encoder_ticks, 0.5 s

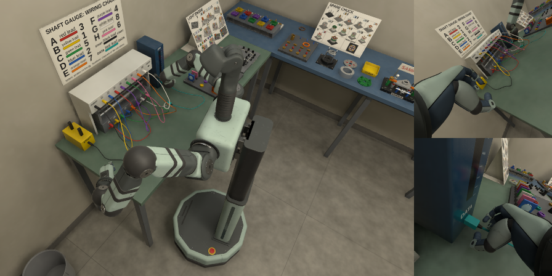R joints 98 36 30 73 55 25 66, 559 -502 888, 51 -13 -85, -21 -98 3, 17, tips 14 19 91, 14 60 92, 6 37 62, -9 34 56. L joints 156 33 -44 117 -61 -31 -64, 393 300 1101, 5 -41 -91, -68 66 -33, 13, tips 14 -21 90, 14 -58 91, 5 -36 63, -8 -34 56. Torso joints 808. Base. Camera -81 738 2106, 15 -60 -79, -93 -35 8
3162,2463,2393,2875,2669,2336,2801,17,14,19,91,14,60,92,6,37,62,-9,34,56,3819,2423,1543,3382,1348,1700,1319,13,14,-21,90,14,-58,91,5,-36,63,-8,-34,56,808,0,0,2048

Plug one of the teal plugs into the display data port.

3161,2463,2393,2874,2668,2337,2801,9,14,24,91,14,54,92,6,37,63,-9,33,56,3819,2423,1543,3382,1348,1700,1319,13,15,-21,90,14,-58,91,5,-36,62,-8,-34,55,808,0,0,2048
